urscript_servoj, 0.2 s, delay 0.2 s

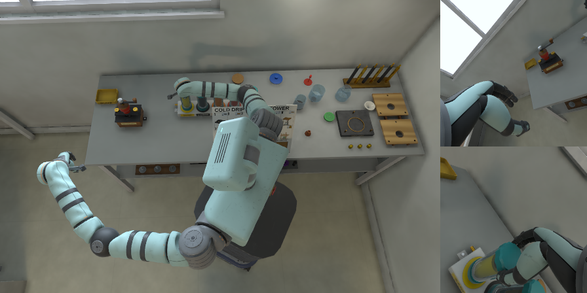R joints 31 47 -26 91 52 -107 108, 523 -399 185, -1 -2 -100, 65 -76 1, 53, tips 12 8 104, 18 73 105, 3 74 105. L joints 71 41 -42 61 96 -80 15, 651 194 359, 0 0 -100, -83 56 0, 40, tips 13 -13 105, 18 -66 105, 4 -65 105. Torso joints 351. Base. Camera -52 252 1419, 19 -35 -92, -88 -47 -1
servoj([0.5348, 0.8247, -0.4482, 1.5839, 0.9065, -1.8722, 1.8897]) # right
rq_move(88) # right
set_thumb([0.012, 0.008, 0.104]) # right
set_index([0.018, 0.073, 0.105]) # right
set_middle([0.003, 0.074, 0.105]) # right
servoj([1.2376, 0.7242, -0.7292, 1.0632, 1.6709, -1.3938, 0.2600]) # left
rq_move(128) # left
set_thumb([0.013, -0.013, 0.105]) # left
set_index([0.018, -0.066, 0.105]) # left
set_middle([0.004, -0.065, 0.105]) # left
set_torso([0.351])
set_base([0.000, 0.000, 0.0000])

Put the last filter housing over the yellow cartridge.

servoj([0.6652, 0.5237, -0.2578, 1.2939, 0.9095, -2.4469, 2.5300]) # right
rq_move(132) # right
set_thumb([0.012, 0.010, 0.104]) # right
set_middle([0.003, 0.073, 0.105]) # right
servoj([1.2371, 0.7250, -0.7289, 1.0648, 1.6716, -1.3940, 0.2605]) # left
set_index([0.018, -0.066, 0.106]) # left
set_base([0.000, 0.000, 0.0004])
